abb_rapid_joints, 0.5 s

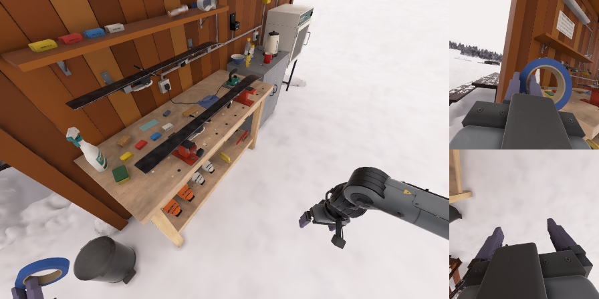R joints 101 52 -117 106 -70 2 143, 461 -307 139, 0 0 -100, 0 -100 0, 94. L joints -34 -10 53 98 -6 51 21, 192 598 141, 74 51 45, 57 -82 0, 21. Torso joints 527. Base. Camera 238 8 777, 65 7 -76, 10 -99 0
T_ROB_R: MoveAbsJ [101.2,51.9,-117.5,105.8,-70.3,1.7,142.6], vmax, fine, tool0;
T_ROB_R: g_MoveTo 94.0;
T_ROB_L: MoveAbsJ [-34.0,-10.2,52.6,98.3,-6.1,51.2,21.0], vmax, fine, tool0;
T_ROB_L: g_MoveTo 20.5;
Set_torso [526.9];
Set_base [0.0,0.0,0.0];

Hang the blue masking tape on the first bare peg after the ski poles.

T_ROB_R: MoveAbsJ [101.2,52.0,-117.5,105.9,-70.3,1.6,142.7], vmax, fine, tool0;
T_ROB_L: MoveAbsJ [-34.0,-10.2,52.7,98.3,-6.1,51.2,21.1], vmax, fine, tool0;
T_ROB_L: g_MoveTo 0.0;
Set_base [-139.0,44.6,3.5];
